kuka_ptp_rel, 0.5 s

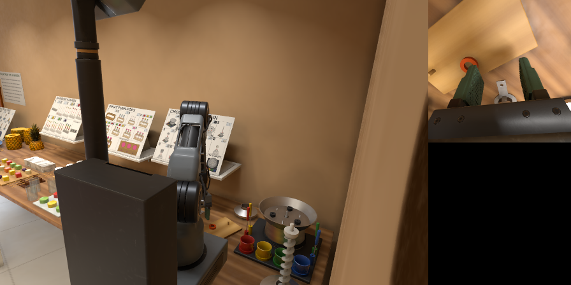R joints -22 45 113 -7 33 -19, 409 125 79, -15 -13 -98, -73 69 2, 54. Torso joints 580. Base. Camera -481 -359 727, 86 42 -28, 44 -90 4

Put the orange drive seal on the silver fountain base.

PTP_REL {A1 6.18, A2 3.67, A3 -5.22, A4 -7.06, A5 -0.45, A6 -14.40}
